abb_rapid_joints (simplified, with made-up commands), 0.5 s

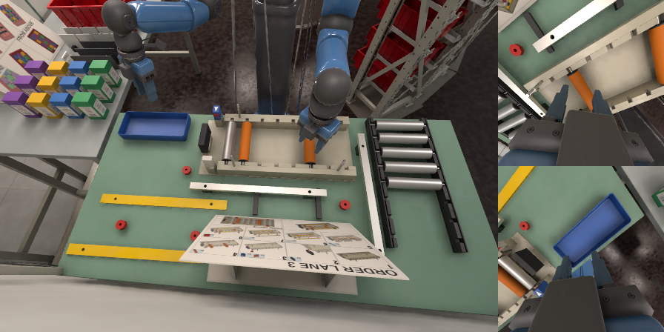R joints 20 -12 130 0 -105 0, 365 -320 186, 19 -7 -98, -34 -94 0, 40. L joints 2 -4 114 1 -110 -31, 403 221 140, 0 -1 -100, -49 -87 1, 47. Torso joints 830. Base. Camera 785 171 730, -40 -17 -90, -26 96 -6
T_ROB_R: MoveAbsJ [20.3,-12.3,129.6,0.2,-105.5,-0.1], v10, fine, tool0;
T_ROB_R: g_MoveTo 39.8;
T_ROB_L: MoveAbsJ [1.5,-3.9,113.9,0.7,-110.1,-30.6], v10, fine, tool0;
T_ROB_L: g_MoveTo 47.0;
Set_torso [830.1];
Set_base [0.0,0.0,0.0];

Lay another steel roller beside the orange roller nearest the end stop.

T_ROB_R: MoveAbsJ [20.2,-12.3,129.6,0.1,-105.5,0.0], v10, fine, tool0;
T_ROB_L: MoveAbsJ [27.4,3.0,106.2,-0.1,-109.3,-81.1], v400, fine, tool0;
Set_base [0.0,-0.1,0.0];
